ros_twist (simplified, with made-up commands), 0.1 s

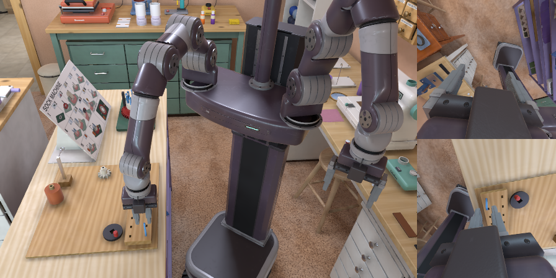R 489 -107 937, -1 0 -100, 61 -79 0, 24. L 273 390 1153, 0 0 -100, 0 -100 0, 94. Base. Camera 924 372 1738, -68 -40 -62, -53 85 3

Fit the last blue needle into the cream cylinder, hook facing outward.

right_twist: {linear: {x: 0.000, y: 0.000, z: 0.000}, angular: {x: 0.00, y: 0.00, z: 0.00}}
right_gripper: {position: 0.024}
left_twist: {linear: {x: 0.000, y: 0.000, z: 0.000}, angular: {x: 0.00, y: 0.00, z: 0.00}}
left_gripper: {position: 0.094}
cmd_vel: {linear: {x: 0.000, y: 0.000}, angular: {z: 0.00}}
